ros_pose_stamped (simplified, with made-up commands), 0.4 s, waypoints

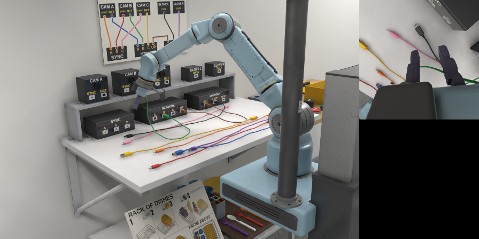R 661 214 995, 24 33 -91, 80 -59 0, 31. Base. Camera -605 1013 1401, 74 -60 -30, -64 -77 -4
pose: {position: {x: 0.6608, y: 0.2142, z: 0.9954}, orientation: {x: -0.873, y: -0.440, z: -0.188, w: 0.096}}
gripper: {position: 0.0308}
base: {forward: 0.0000, left: 0.0000, turn_left: 0.000}

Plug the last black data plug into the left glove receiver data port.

pose: {position: {x: 0.6640, y: 0.2476, z: 0.9191}, orientation: {x: -0.853, y: -0.478, z: -0.183, w: 0.105}}
